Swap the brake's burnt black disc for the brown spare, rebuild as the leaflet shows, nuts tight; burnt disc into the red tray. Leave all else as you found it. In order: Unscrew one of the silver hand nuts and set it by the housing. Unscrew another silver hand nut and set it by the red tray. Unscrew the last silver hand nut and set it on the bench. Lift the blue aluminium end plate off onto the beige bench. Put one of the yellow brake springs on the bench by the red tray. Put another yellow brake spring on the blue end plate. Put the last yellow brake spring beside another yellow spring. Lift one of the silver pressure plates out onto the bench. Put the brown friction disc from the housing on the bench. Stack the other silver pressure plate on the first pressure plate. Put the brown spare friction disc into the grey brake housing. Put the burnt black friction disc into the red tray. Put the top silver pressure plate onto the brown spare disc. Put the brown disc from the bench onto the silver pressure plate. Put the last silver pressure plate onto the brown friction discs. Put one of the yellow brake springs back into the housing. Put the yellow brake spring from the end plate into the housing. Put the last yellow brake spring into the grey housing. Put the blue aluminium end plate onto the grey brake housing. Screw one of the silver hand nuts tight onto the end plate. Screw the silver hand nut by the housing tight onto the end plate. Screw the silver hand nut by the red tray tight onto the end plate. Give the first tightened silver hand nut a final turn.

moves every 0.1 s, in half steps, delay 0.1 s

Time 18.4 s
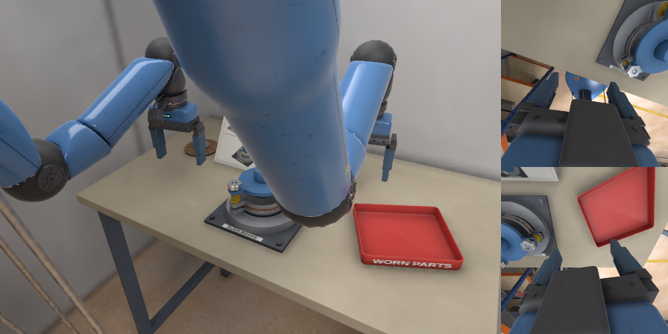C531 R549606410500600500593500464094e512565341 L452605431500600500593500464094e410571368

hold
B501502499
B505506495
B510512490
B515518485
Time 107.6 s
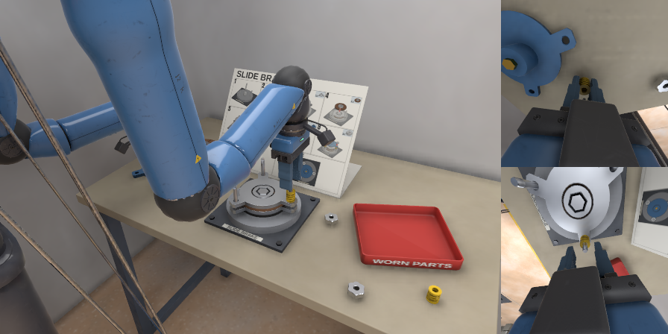C531 R515620424500600499553500585038e469577360 L426644468500600499547499412021e371578410

R500542500 L499508502
R500524500
hold
R500502500
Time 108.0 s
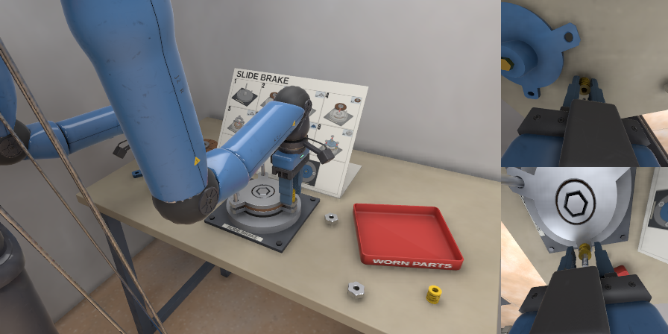C531 R515631424500600500553500585038e469578359 L424647468500600500547500412021e371578410

hold
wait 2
R498498499500500500462 L500500500500500500517
hold
R500500500
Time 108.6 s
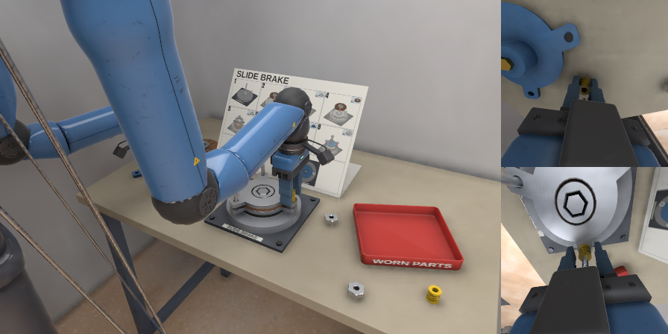C531 R515631424500600500553500585038e468578359 L424647468500600500547500412021e371578410

hold
hold
L500500500
R500492500 L500494500
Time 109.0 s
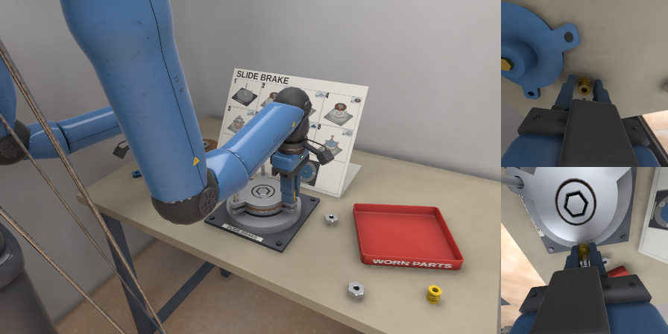C531 R515631424500600500553500585021e468578359 L424647468500600500547500412038e371578410

R500478500 L500484500
R500464500 L500474500
R500456500 L500466500
R500452500 L506458494500500500503
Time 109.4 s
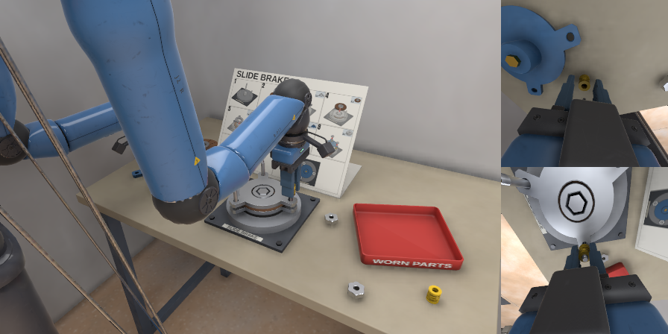C531 R515625424500600500553500585021e469578359 L424643468500600500547500412038e371578410

R500452500 L518454486
R503460492 L540452471
R507470478 L565448453
R513482456 L583448439
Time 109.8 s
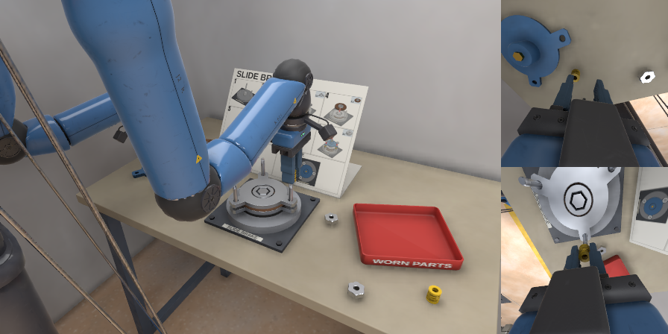C531 R515616423500600500553500585021e470577360 L431633464500600500547500412041e370578410

R524494432 L593450431
R533506414 L601452426
R543518406 L602454425
R551528404 L603460423
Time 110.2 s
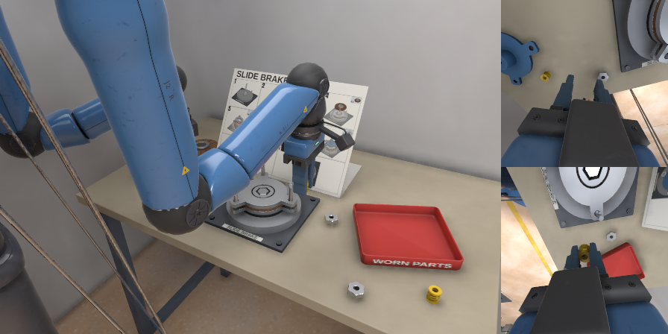C531 R521615407500600500553500585021e467578354 L451622448500600501547501412041e377578417

R557536406 L602468425
R561544411 L599476430
R568550415 L591486434
R574554419 L574500447
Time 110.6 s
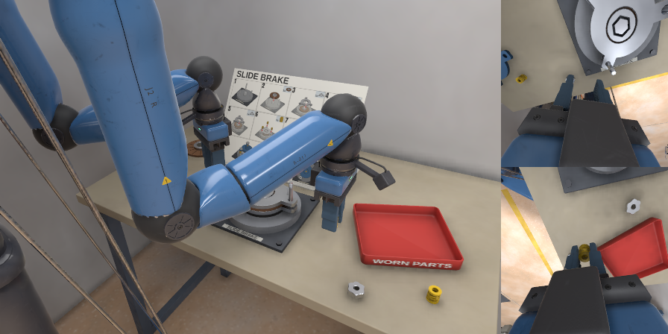C531 R534624387499600501553500585021e464578351 L473615432500600501547501412041e394577421

R580556422 L548514464
R580556430 L527534479
R578556440 L511554493
R567556454 L503566499
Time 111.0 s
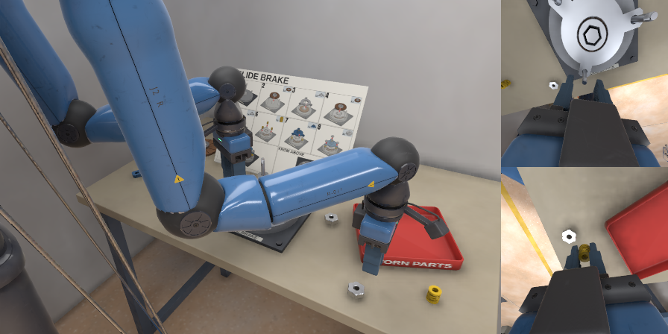C531 R551636371499600500553500585021e472578352 L482621425499600500547500412041e404575420

R548554469 L499568502
R527542484 L500552500
R510524495 L498526499
R503510499 L498510499
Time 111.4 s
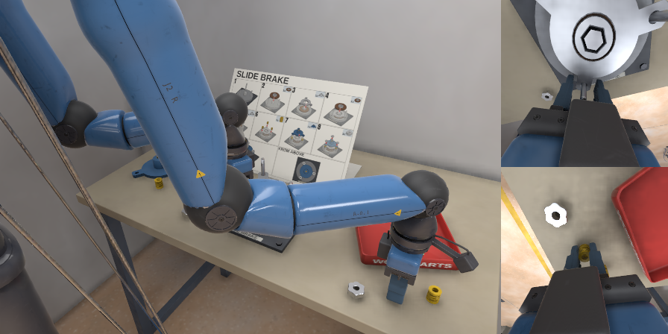C531 R560647365500600500553500585021e481576352 L482633425499600500547500412041e403575420

hold
hold
hold
hold
